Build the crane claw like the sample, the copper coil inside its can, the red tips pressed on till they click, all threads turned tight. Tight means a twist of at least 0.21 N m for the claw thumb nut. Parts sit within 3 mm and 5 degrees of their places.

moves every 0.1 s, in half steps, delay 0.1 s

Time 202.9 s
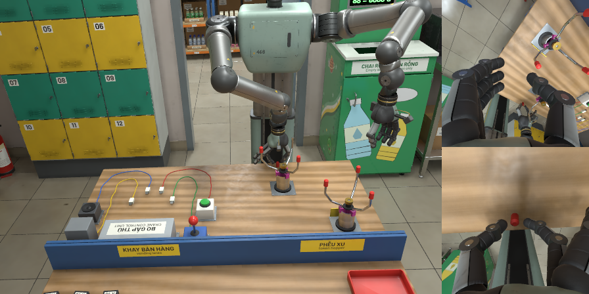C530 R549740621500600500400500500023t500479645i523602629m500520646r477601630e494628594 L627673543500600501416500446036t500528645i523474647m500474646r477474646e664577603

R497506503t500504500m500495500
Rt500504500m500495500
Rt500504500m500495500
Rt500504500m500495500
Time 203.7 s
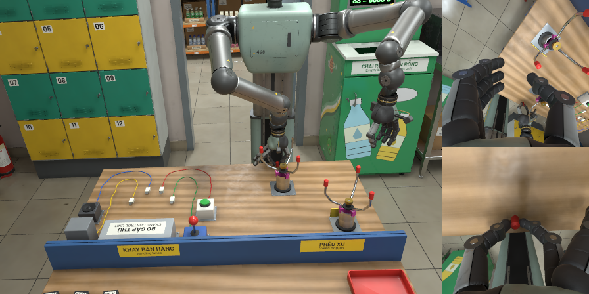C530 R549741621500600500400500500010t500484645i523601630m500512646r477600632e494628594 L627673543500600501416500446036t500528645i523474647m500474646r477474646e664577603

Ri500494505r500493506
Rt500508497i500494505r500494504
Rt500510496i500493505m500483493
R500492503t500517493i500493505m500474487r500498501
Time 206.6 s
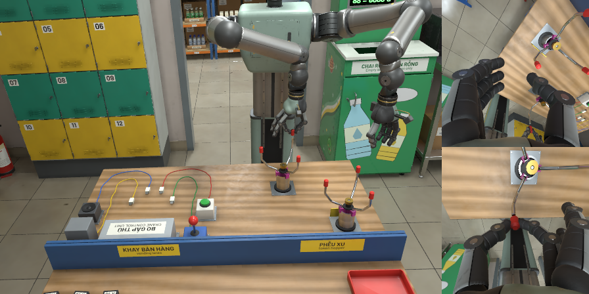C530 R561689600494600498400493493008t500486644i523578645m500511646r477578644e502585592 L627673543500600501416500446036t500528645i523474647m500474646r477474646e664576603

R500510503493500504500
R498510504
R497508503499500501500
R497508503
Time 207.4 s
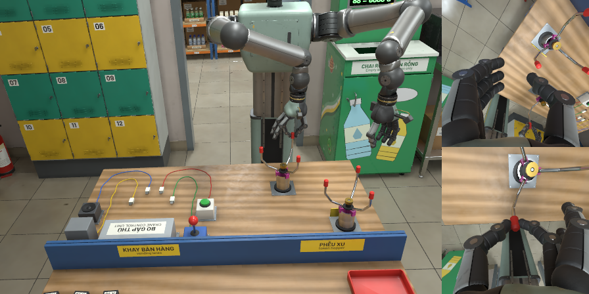C530 R561693600491599494401490494007t500486644i523578645m500511646r477578644e505587592 L627673543500600501416500446036t500528645i523474647m500474646r477474646e664576603

R498516504
R498516504
R498510504
R498498504
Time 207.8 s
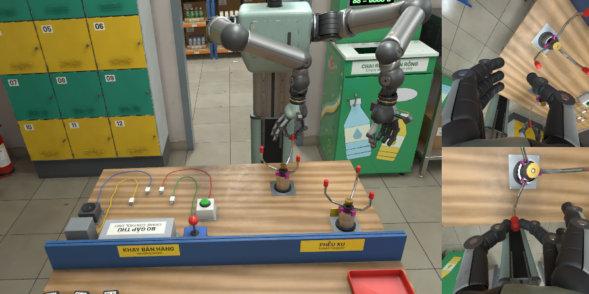C530 R561694600491599494401490494007t500486643i523578645m500511646r477578644e505588592 L627673543500600501416500446036t500528645i523474647m500474646r477474646e664576603

hold
hold
hold
hold
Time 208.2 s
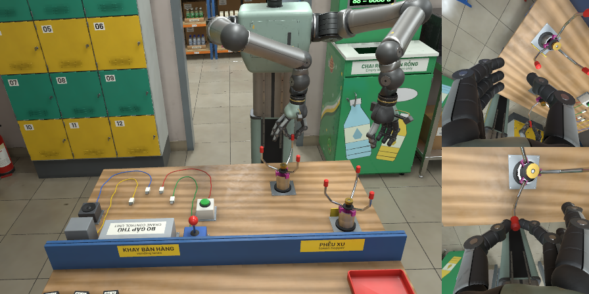C530 R561694600491599494401490494007t500486643i523578645m500511646r477578644e505588592 L627673543500600501416500446036t500528645i523474647m500474646r477474646e664576603

hold
R498502507t500519491m500469482r500499501
R498506507t500520490m500467480
R500508506
R500512506
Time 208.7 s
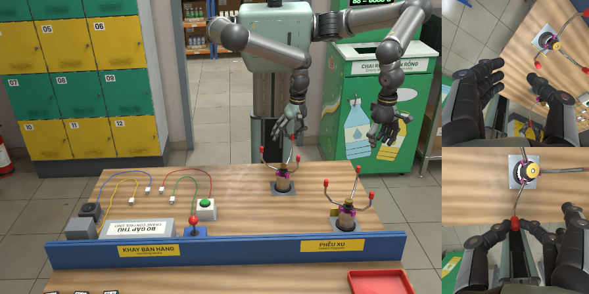C530 R561694600491599494401490494007t500486643i523578645m500511646r477578645e505588592 L627673543500600500416500446036t500528645i523474647m500474646r477474646e664576603

hold
R497512506
hold
hold
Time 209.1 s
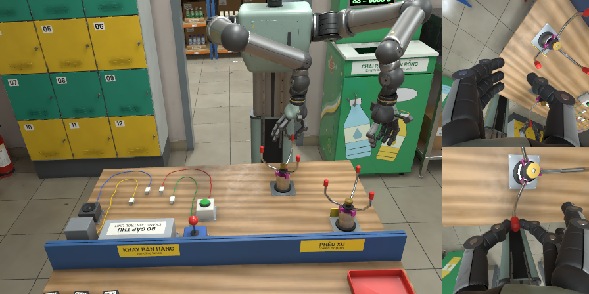C530 R561695600491599494401490494007t500487643i523578645m500511646r477577645e505588592 L627673543500600500416500446036t500528645i523474647m500474646r477474646e664576603

hold
Rt500510496m500482492
R498508504t500499500m500499500
Rm500499500
Rm500500499
Rt500499500m500500499
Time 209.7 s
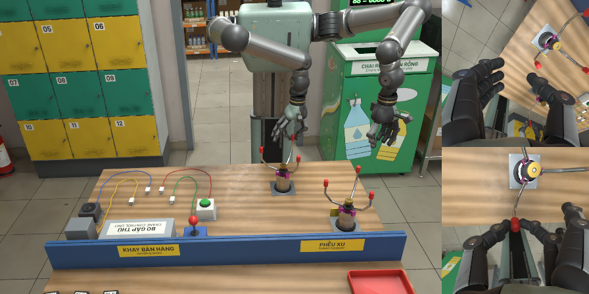C530 R561696600491599494401490493011t500485643i523578645m500513646r477577645e505589592 L627673543500600501416500446036t500528645i523474647m500474646r477474646e664576603

hold
Rt500498500m500501500
R498496504t500498500
R498484504
R498472504t500498502i500525484m500500501r500525484
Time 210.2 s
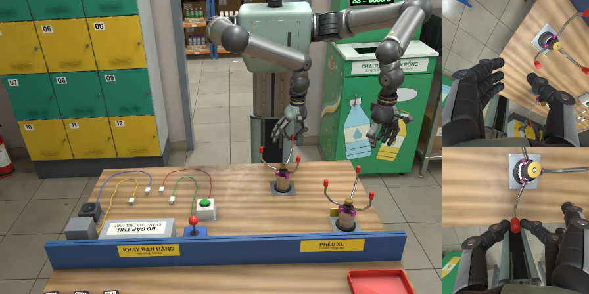C530 R561696600491599495401490493014t500483643i523578645m500514646r477577645e505588592 L627673543500600501416500446036t500528645i523474647m500474646r477474646e664576603

R497466506499500493500t500502502m500497501
R494468505498500486500t500502501r500520486
R493476504500500489500t500504500m500495500
Rt500505500m500495500
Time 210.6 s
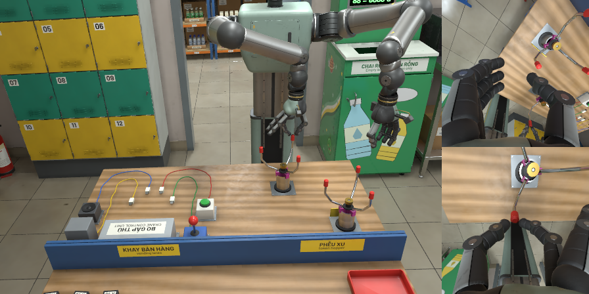C530 R561689601497600494400497493011t500483645i523601631m500512647r477601631e498585592 L627673543500600501416500446036t500528645i523474647m500474646r477474646e664576603

Rt500505500m500495500
R503502503t500505500m500495500
R500504503t500505500m500495500
R497504503t500505500
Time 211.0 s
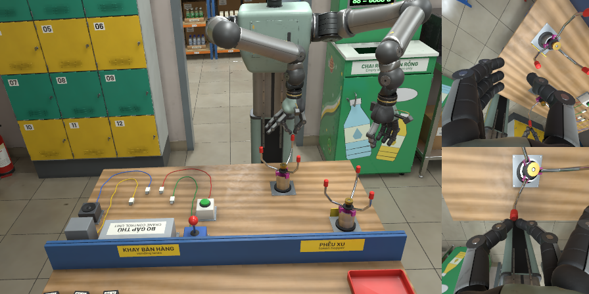C530 R561689601498600495400497493002t500488645i523602630m500507647r477602629e499585592 L627673543500600501416500446036t500528645i523474647m500474646r477474646e664576603

R496508501t500505500m500499500
R497512503t500505498i500499500m500491496r500498502
R496514501i500499501m500490495r500497503
R497518500t500505497i500498502m500488494r500495504
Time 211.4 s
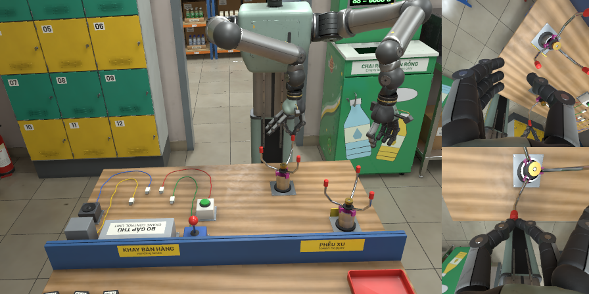C530 R561690601498600494400497493000t500492645i523600631m500507647r477602630e499586592 L627673543500600500416500446036t500528645i523474647m500474646r477474646e664576603

R496522498i500499501m500487494r500494505
R496524498t500506497i500498501m500485493r500495504
R496522498t500507497i500498502m500484492r500495504
R496522498t500507497i500498501m500482492r500496503
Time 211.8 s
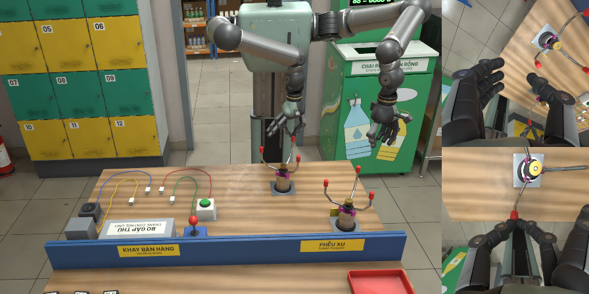C530 R561692601498600494400497493000t500492643i523597634m500507647r477596635e499587592 L627673543500600500416500446036t500528645i523474647m500474646r477474646e664576603

R497522500500500500500t500508497i500496503m500481491r500497502
hold
Rt500510497i500495504m500479490r500497502
Rt500510496i500496503m500477489r500497502
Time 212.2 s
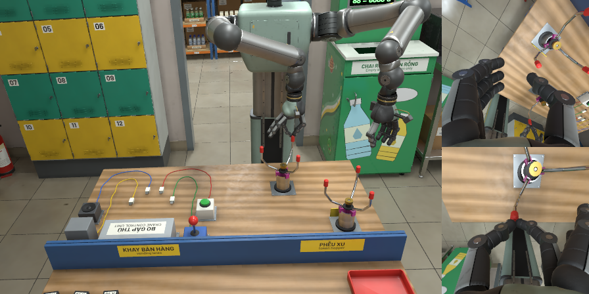C530 R561692601498600494400498493000t500492643i523594636m500508647r477592638e499587592 L627673543500600500416500446036t500528645i523474647m500474646r477474646e664576603

Rr500497502
R496514501t500505498i500501499m500485493r500501499
R496506501t500494501i500508494m500501498r500508494
R499496501t500486502i500510492m500512500r500513490
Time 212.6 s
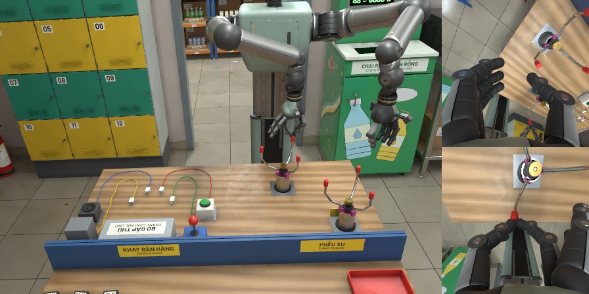C530 R561692601498600494400497493000t500492643i523591638m500508647r477590639e499587592 L627673543500600500416500446036t500528645i523474647m500474646r477474646e663577602

R497486503t500485502i500509492m500514500
R498480504t500486502m500514501
R497476506t500498501m500502501
R490460504t500499500i500502499m500501500
